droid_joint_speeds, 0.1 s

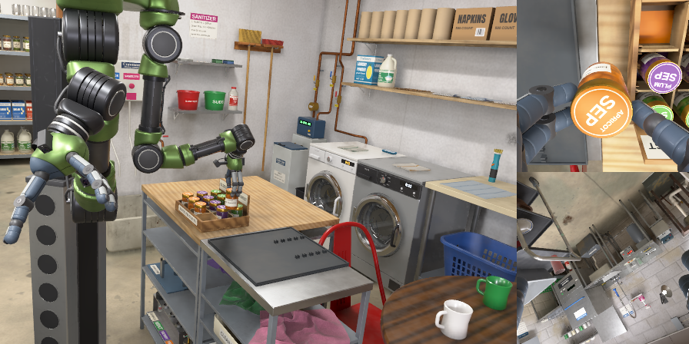R joints 59 12 135 -36 -111 -66, 287 -676 1304, 43 -70 -57, 88 19 43, 126, tips 0 -75 146, 12 74 147, -12 74 147. L joints 28 -12 120 -41 -108 -97, 309 416 1030, 2 -1 -100, -56 83 -2, 41, tips 0 29 145, 12 -29 146, -12 -28 146. Torso joints 814. Base. Camera 651 -1230 1549, -14 96 -25, 98 17 8

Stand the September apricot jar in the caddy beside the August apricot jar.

[0.00, 0.00, 0.00, 0.00, 0.00, 0.00, 0.00, 0.000, 0.000, 0.000, 0.000, 0.000, 0.000, 0.000, 0.000, 0.000, 0.39, -0.13, 0.09, 0.01, -0.15, 0.27, 0.79, 0.000, 0.000, 0.000, 0.000, 0.000, 0.000, 0.000, 0.000, 0.000, 0.000, 0.000, 0.000, 0.00]
